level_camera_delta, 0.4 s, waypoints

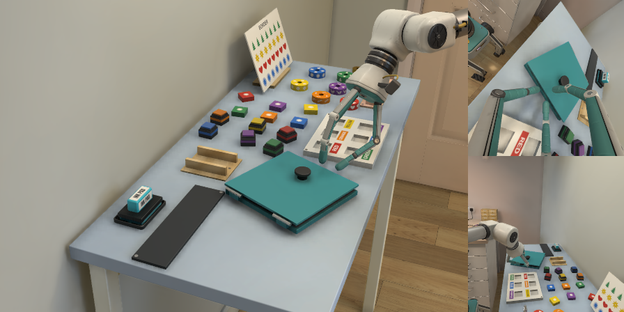R 192 606 1036, -47 76 -45, -88 -33 35, 31, tips 0 -22 199, 19 11 199, -19 11 200. Base. Camera 648, 0 50 87, 100 0 0

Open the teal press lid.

R494513494500500499501t500500500i500501501m500501500 B500500500
